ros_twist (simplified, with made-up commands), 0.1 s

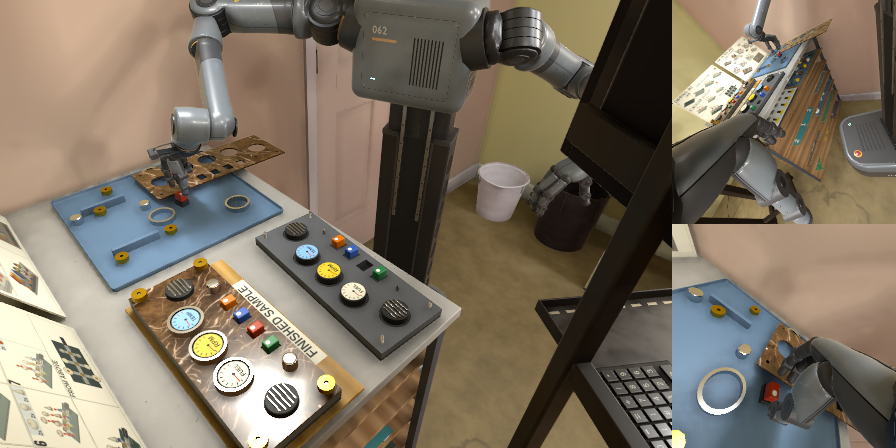R 448 -456 942, 0 0 -100, -42 -91 0, 39, tips 17 19 124, 26 75 125, 6 75 125, -13 40 67. L 201 401 1002, 0 0 -100, -50 87 0, 96, tips 17 13 122, 29 -106 123, 6 -107 125, -18 -107 121. Base. Camera 1136 294 1533, -73 -33 -60, -43 90 1

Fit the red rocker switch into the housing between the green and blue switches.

right_twist: {linear: {x: -0.021, y: -0.006, z: -0.062}, angular: {x: 0.01, y: 0.00, z: -0.09}}
right_gripper: {position: 0.033}
right_thumb: {thumb_x: -0.002, thumb_y: 0.048, thumb_z: 0.003}
right_index: {index_x: 0.001, index_y: -0.047, index_z: 0.004}
right_middle: {middle_x: 0.000, middle_y: -0.062, middle_z: 0.008}
right_ring: {ring_x: 0.000, ring_y: 0.000, ring_z: 0.000}
left_twist: {linear: {x: 0.000, y: 0.000, z: 0.000}, angular: {x: 0.00, y: 0.00, z: 0.00}}
left_gripper: {position: 0.096}
left_thumb: {thumb_x: 0.000, thumb_y: 0.000, thumb_z: 0.000}
left_index: {index_x: 0.000, index_y: 0.000, index_z: 0.000}
left_middle: {middle_x: 0.000, middle_y: 0.000, middle_z: 0.000}
left_ring: {ring_x: 0.000, ring_y: 0.000, ring_z: 0.000}
cmd_vel: {linear: {x: 0.000, y: 0.000}, angular: {z: 0.00}}
